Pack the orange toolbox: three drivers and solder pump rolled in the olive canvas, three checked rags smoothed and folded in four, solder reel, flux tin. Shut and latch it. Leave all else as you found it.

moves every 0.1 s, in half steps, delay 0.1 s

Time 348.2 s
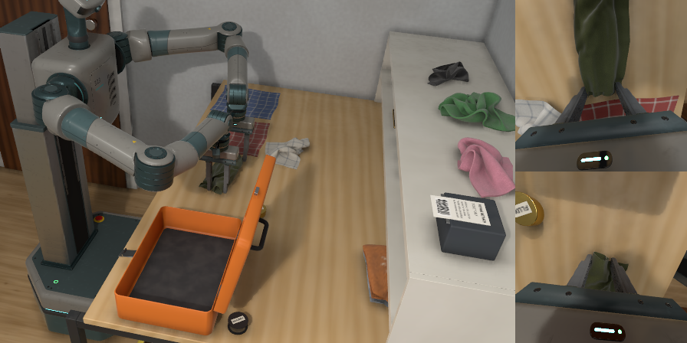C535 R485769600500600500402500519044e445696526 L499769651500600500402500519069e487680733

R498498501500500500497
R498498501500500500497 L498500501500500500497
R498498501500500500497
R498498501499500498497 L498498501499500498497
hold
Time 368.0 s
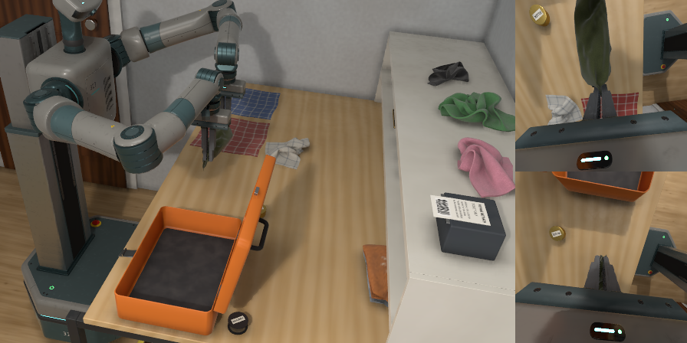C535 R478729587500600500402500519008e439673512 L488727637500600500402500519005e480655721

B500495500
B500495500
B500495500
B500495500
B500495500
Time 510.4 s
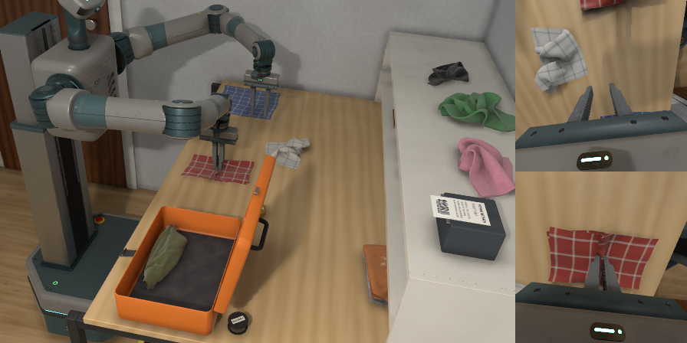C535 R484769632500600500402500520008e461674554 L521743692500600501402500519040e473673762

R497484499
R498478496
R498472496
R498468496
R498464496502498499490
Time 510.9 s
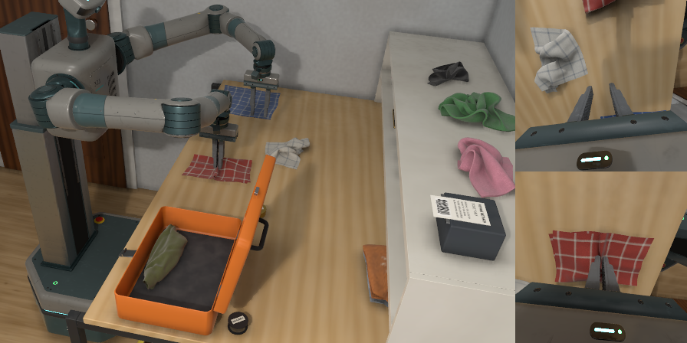C535 R484765631500600500402500520006e460672554 L521743692500600501402500519040e473673762

R498464496
R498462496
R497460495
R497454490
R497450486
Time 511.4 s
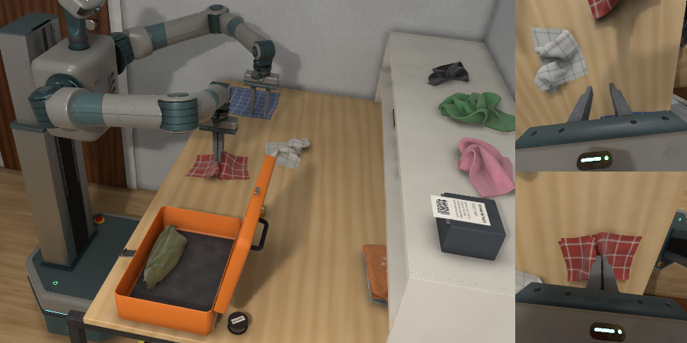C535 R484755630500600501402500519003e459667552 L521743692500600501402500519040e473673762

R496446484
R495442482
R497440481
R495440482e484464488
R496440480
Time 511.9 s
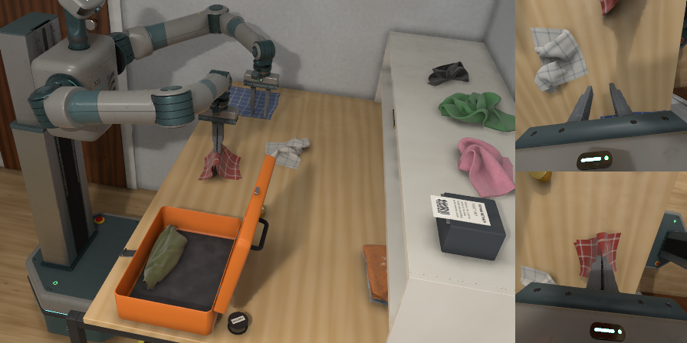C535 R484744627500600501402500519003e455660548 L521743692500600501402500519040e473673762

R496440480
R497444481
R496450484
R497460486
R497472490
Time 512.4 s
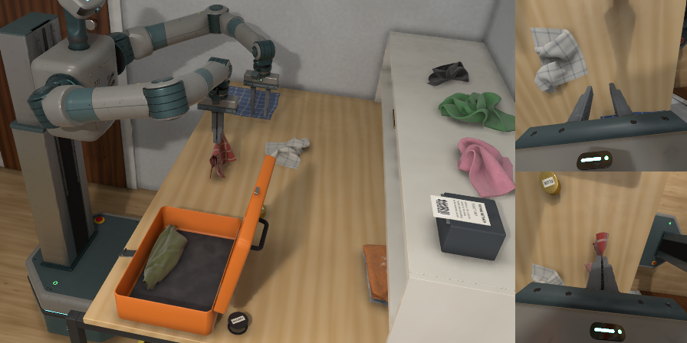C535 R483732623500600501402500519003e452654545 L521743692500600501402500519040e473673762

hold
hold
hold
hold
hold
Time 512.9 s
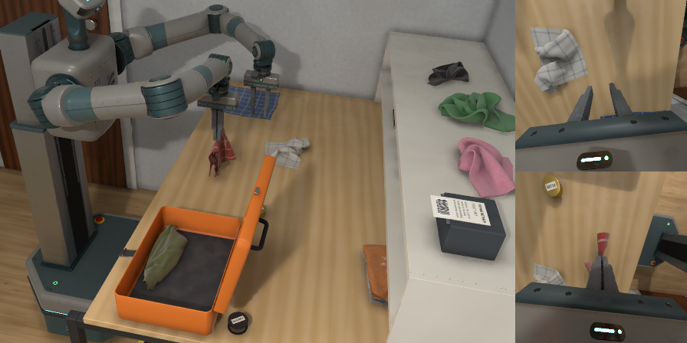C535 R483731623500600501402500519003e451653544 L521743692500600501402500519040e473673762

hold
hold
hold
hold
hold
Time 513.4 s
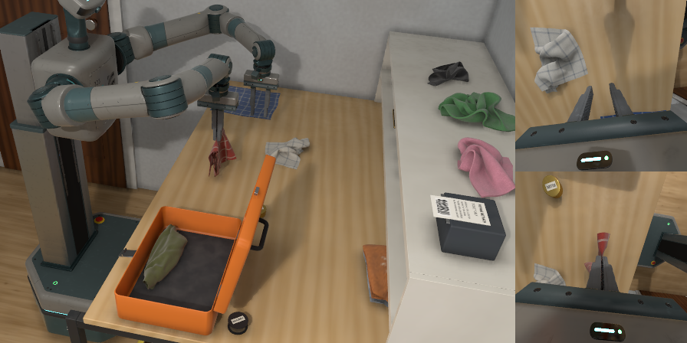C535 R483731623500600501402500519003e451653544 L521743692500600501402500519040e473673762

hold
hold
hold
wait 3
R497494490499500498500
R497490481498500496500
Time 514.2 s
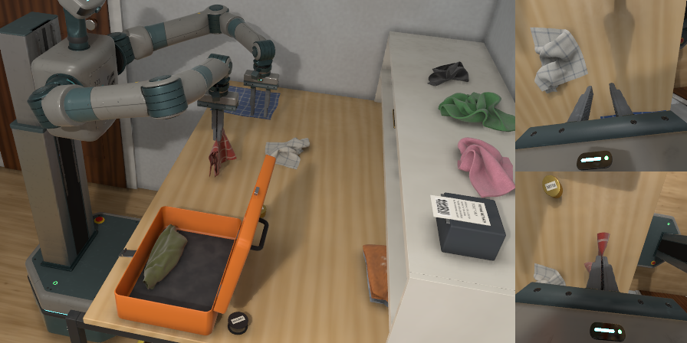C535 R483731623500600500402500519003e451653544 L521743692500600501402500519040e473673762

R496482463499500494500
R495476448499500489500
R494470433497500486500
R492468427497500486500
R492466422496500484500e452480440
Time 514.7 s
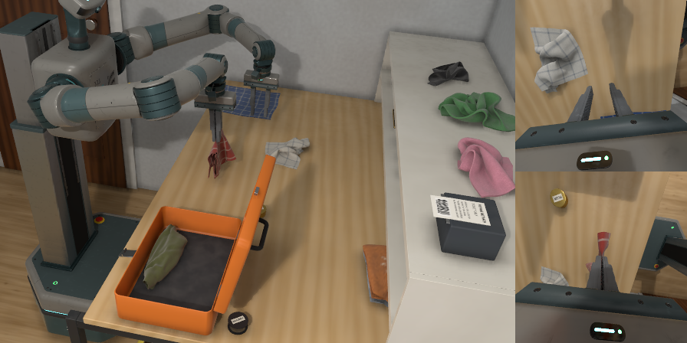C535 R483727613507600499402507519003e444650534 L521743692500600501402500519040e473673762

R492466422496500484500e447480440
R492468422496500484500e445484439
R492466422496502484500e445490439
R493466420496502484500e443494440
R493466420496500484500e441496441
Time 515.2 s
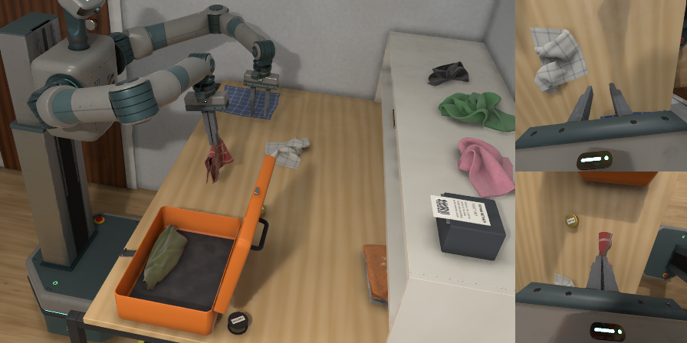C535 R482719595520598496404521519003e432646521 L521743692500600501402500519040e473672762

R493468420496500484500
R493470420496500484500
R494476417495500482500
R496480412494500480500
R495486407494500480500
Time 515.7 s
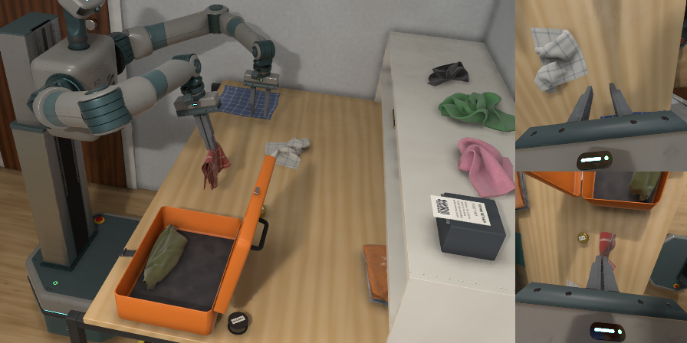C535 R481714577533594494407533518003e417648507 L521743692500600501402500519040e473673762

R496490404495500478500e419530437
R497494402495502478500e415532439
R497494402495502478500
R497492402495500478500
R497494402495500478500
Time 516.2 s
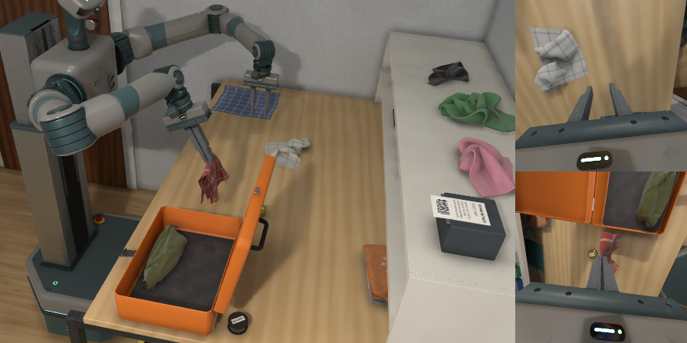C535 R481712556548587490414548517003e398655493 L521743692500600501402500519040e473673762

R497494402495500478500
R498494403495500478500
R498494403494500476500
R498494403494500476500e407554471
R497496406495500478500e410552476
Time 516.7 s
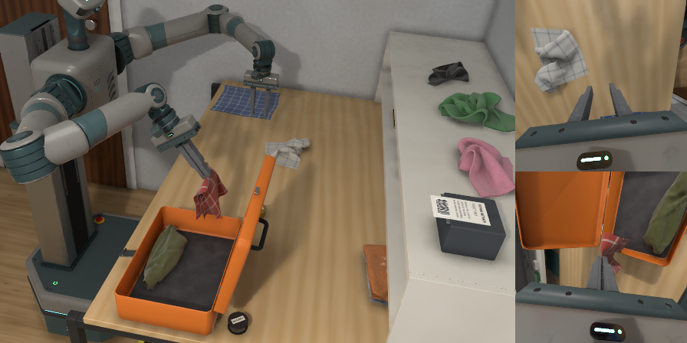C535 R480711536560579488422561515003e378668484 L521743692500600501402500519040e473673762

R496496409496502480500e412550479
R494504417498502483500
R492510422497500486500
R492516430497500490500
R491518432498500492500
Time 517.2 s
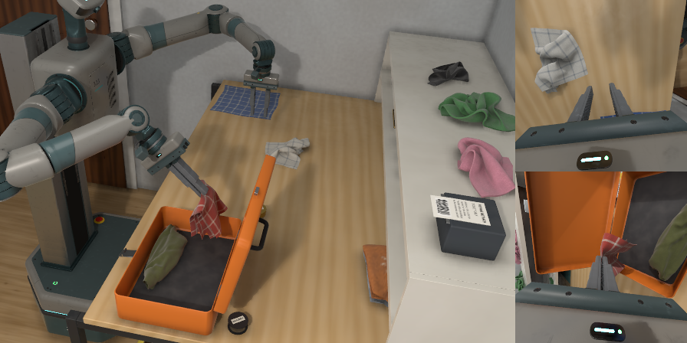C535 R480713516570570486432572513003e360679481 L521743692500600501402500519040e473673762

R491520437498500492500
R491520437498500492500
R491520437498502492500
R489520438498502492500
R489520438498500492500
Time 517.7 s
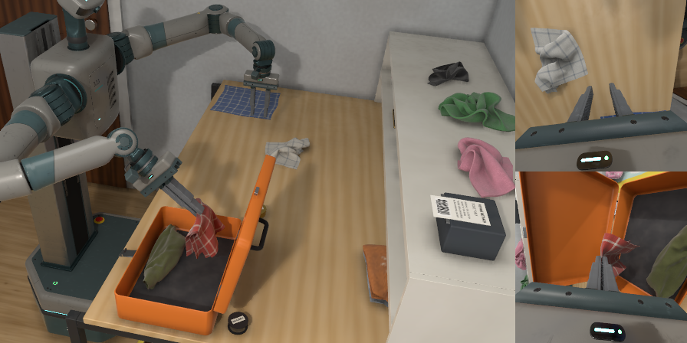C535 R478718502574566485436575513003e350685481 L521743692500600501402500519040e473673762

R489520438498500492500
R491520441499500494500
R492518447499500494500
R493512461
R495506473
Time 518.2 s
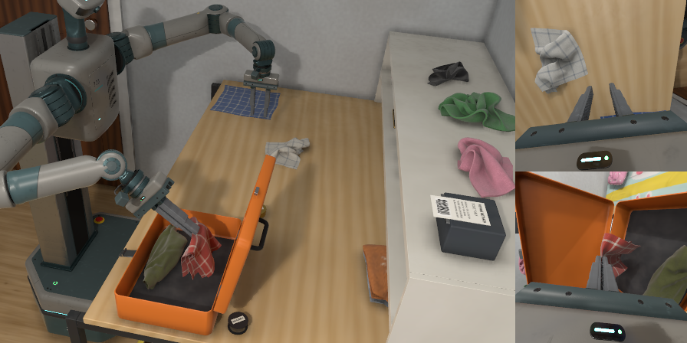C535 R477723489577562485439578512003e342689482 L521743692500600501402500519040e473673762

R495502487
R498498496499500498500
R498498501
hold
hold
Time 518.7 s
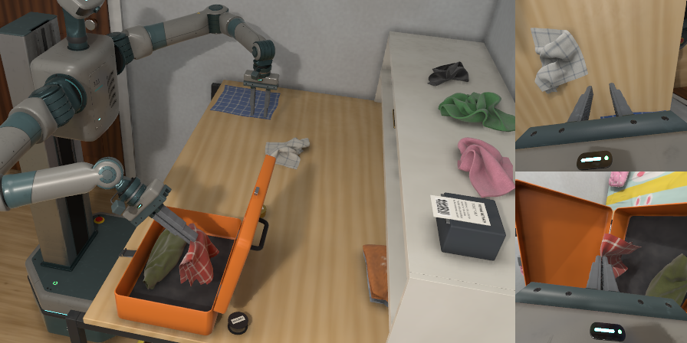C535 R476723487577562485439579512003e340690482 L521743692500600501402500519040e473673762

hold
hold
R499496503
R498496505
R499496507
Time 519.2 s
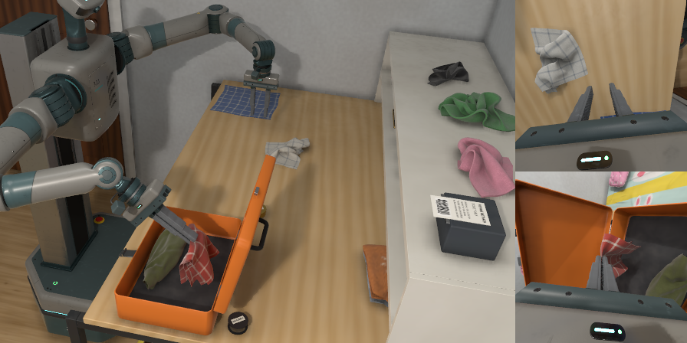C535 R476723487577562485439579512003e341690482 L521743692500600501402500519040e473673762

hold
hold
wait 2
R492496502
R484496504500500500500
R470496507501500502500
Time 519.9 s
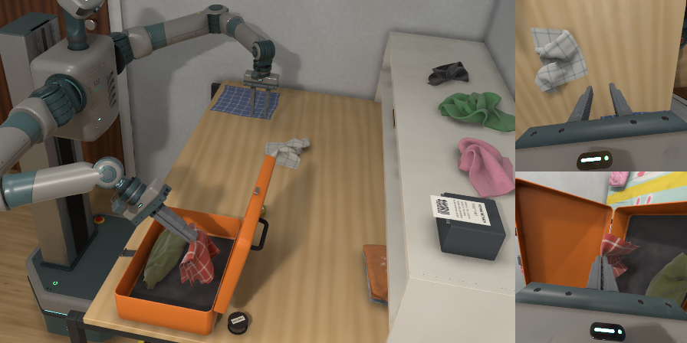C535 R475723488577562485439579512003e340690483 L521743692500600501402500519040e473673762

R457498509502500504500e472518508
R447498511500500504500
R440500514501500506500
R437498513501500506500
R438498515503500505500
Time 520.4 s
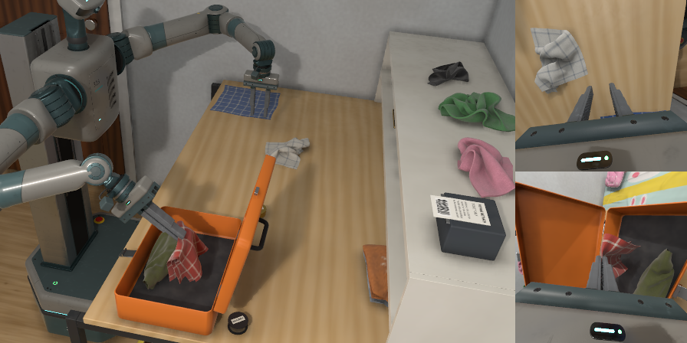C535 R464723490575564485437576512003e331695485 L521743692500600501402500519040e473673762

R441502513503500505500
R447506511501500506500e464522513
R457512509
R468518508500500504500
R479524507501500506500
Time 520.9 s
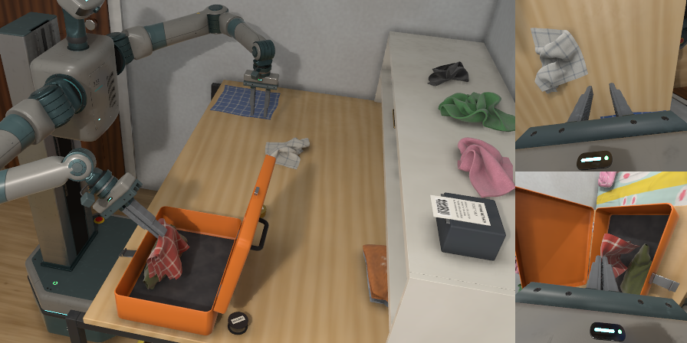C535 R454725492573567486434574513003e323699488 L521743692500600501402500519040e473673762

R487528505501500506500
R495528503502500508500
R503528501502500508500
R509526500502500508500
R515526499502500508500
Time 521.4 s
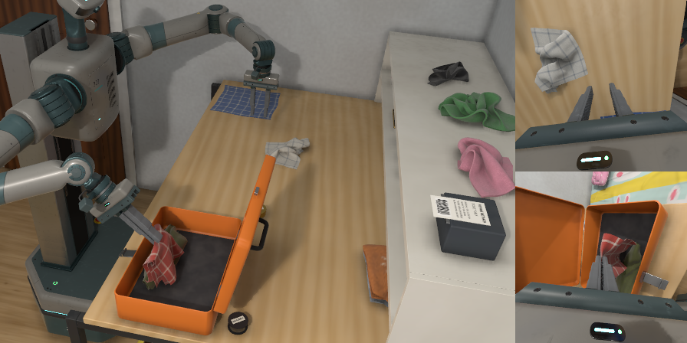C535 R453732492568572487430570514003e324698487 L521743692500600501402500519040e473673762

R517526498500500509500
R517526498500500509500
R520526499501500511500
R520524499501500511500
R523522497501500511500
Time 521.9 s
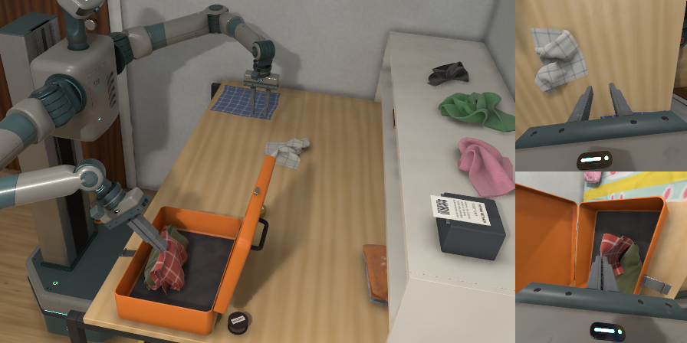C535 R457738491564576488425565515003e332694485 L521743692500600501402500519040e473673762

R523522497501500511500
R525524496503500510500
R526524497502500512500
R528524496502500512500
R528522496502500512500
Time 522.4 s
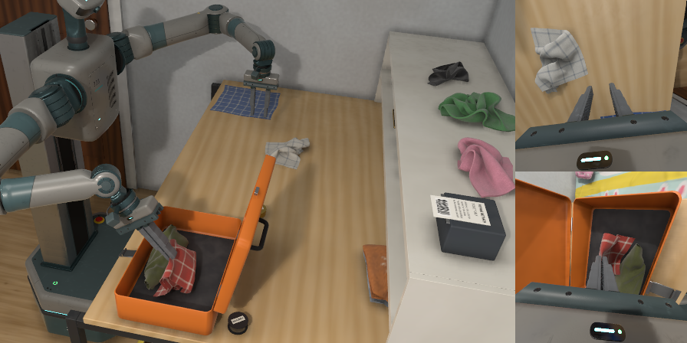C535 R464744490556582489419557516003e342690482 L521743692500600501402500519040e473673762

R528522496501500511500
R527522495501500511500
R527522495502500512500
R528522496502500512500
R528520496502500512500
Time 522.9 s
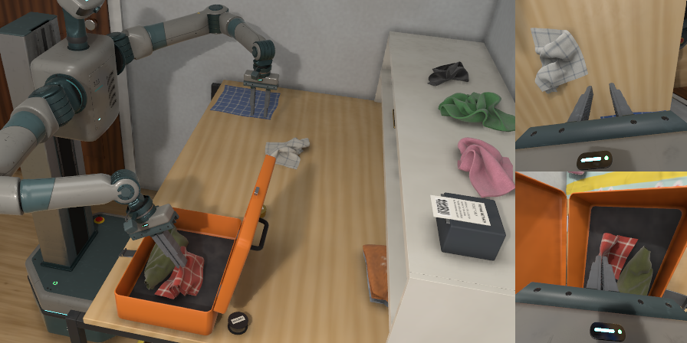C535 R470749489548587491415549517003e353687481 L521743692500600501402500519040e473673762

R528520496502500512500
R528518496503500514500e562480501
R528518496503500514500e567478502
R528518496501500515500e568478504
R527518495500502513500
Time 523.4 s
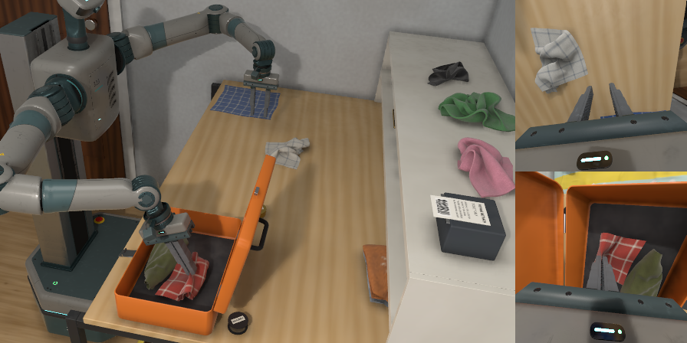C535 R476754488539592493410540518003e366683481 L521743692500600501402500519040e473673762

R528518496500500513500
R527518495503500514500
R525518496503500514500
R523516497502500512500
R521512498501500511500
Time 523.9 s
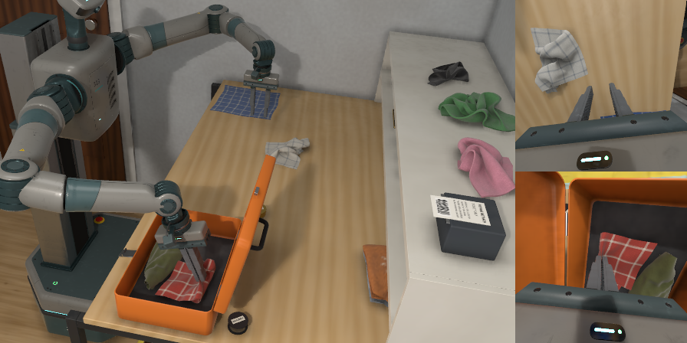C535 R482759486530595495406530518003e379680483 L521743692500600501402500519040e473673762

R517510498501500511500
R517508498501500511500
R515508499501500511500
R515508499501500511500
R515508499501500511500
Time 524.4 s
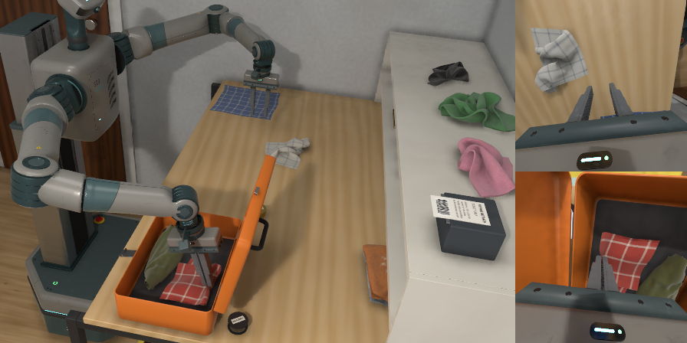C535 R486761486522598496404522519003e388680485 L521743692500600501402500519040e473673762

R515508499501500511500
R513506500501500511500
R509506500
R506502499500500504500
hold
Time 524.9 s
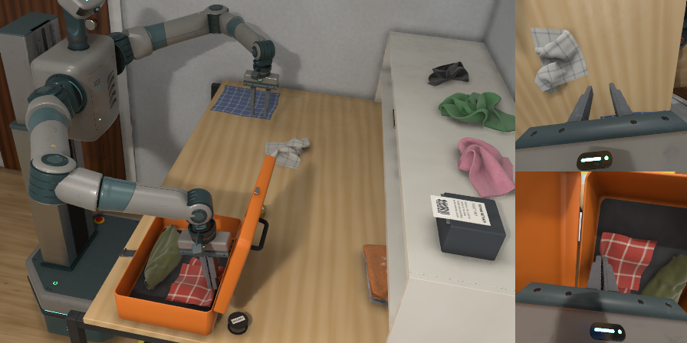C535 R489763485515599497403515519003e396679487 L521743692500600501402500519040e473673762

R499500503
hold
hold
R498500501500500500514
R498500501500500500511
